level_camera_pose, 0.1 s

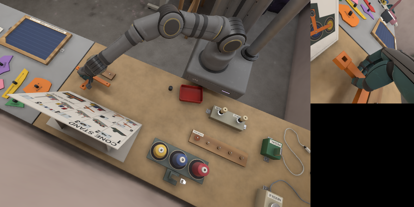R -302 712 396, 0 100 0, -88 0 47, 13, tips 13 26 104, 18 52 105, 3 52 106. Base. Camera 761, 5 93 36, 100 -5 0
R424678349500600500412500547013t500500500i500500500m500500500 B500500500

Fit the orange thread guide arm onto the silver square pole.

R424674349500600500412500547000t501514496i499493498m500494497
